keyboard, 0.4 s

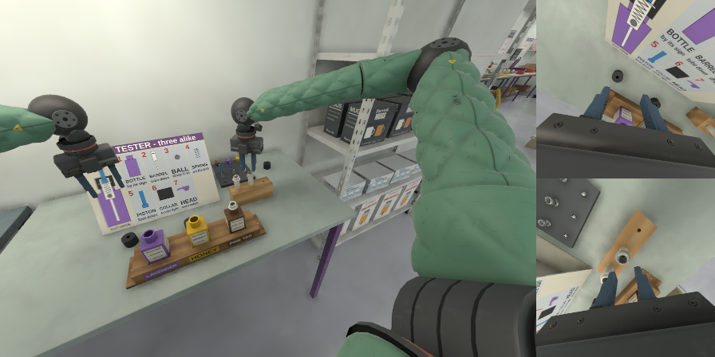R -75 367 595, 0 100 -1, 97 0 -24, 31. L -471 328 412, 0 100 0, 69 0 72, 54. Base. Camera 540, 0 58 82, 100 0 0

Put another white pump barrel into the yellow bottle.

R> d2 f9 w11
